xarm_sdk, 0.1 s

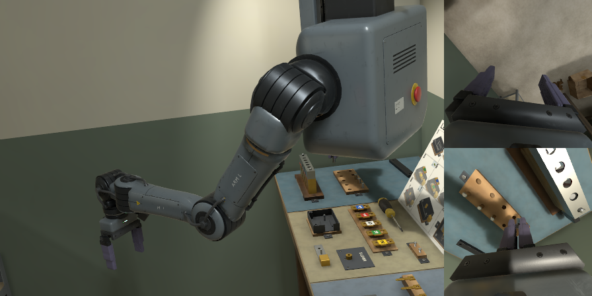R 414 -669 107, 0 -1 -100, 99 12 0, 10. L 609 221 94, 0 0 -100, 0 100 0, 94. Camera -462 1088 777, 60 -75 -29, -80 -59 -12
right.set_servo_cartesian([414.4, -669.3, 107.4, -179.9, 0.3, 97.2])
right.set_gripper_position(95)
left.set_servo_cartesian([608.8, 221.4, 94.4, 179.9, 0.0, -180.0])
left.set_gripper_position(850)

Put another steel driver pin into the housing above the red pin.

right.set_servo_cartesian([441.8, -642.9, 131.4, -180.0, 0.1, 97.2])
right.set_gripper_position(0)
left.set_servo_cartesian([608.8, 221.4, 94.5, 179.9, 0.0, -179.9])
